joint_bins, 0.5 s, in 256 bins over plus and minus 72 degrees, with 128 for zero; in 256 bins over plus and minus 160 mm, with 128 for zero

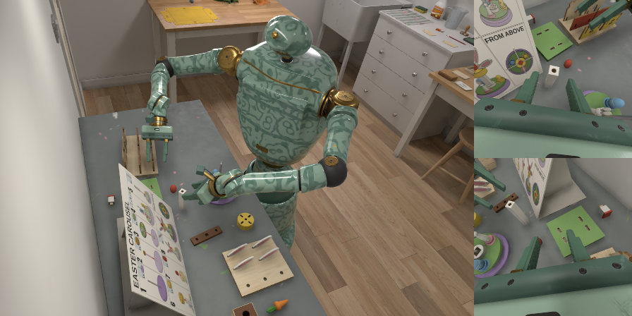R joints 49 67 -48 119 -128 50 -6, 531 -235 128, 58 49 -65, 64 -77 0, 48. L joints 96 24 -103 83 -67 38 -55, 565 -37 122, 10 -76 -65, -99 -14 1, 50. Torso joints 280. Base. Camera 1162 489 1023, -63 -38 -68, -59 80 10

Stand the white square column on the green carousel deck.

128 128 128 128 128 128 128 111 123 118 127 119 126 124 130 116 128 128 128 128
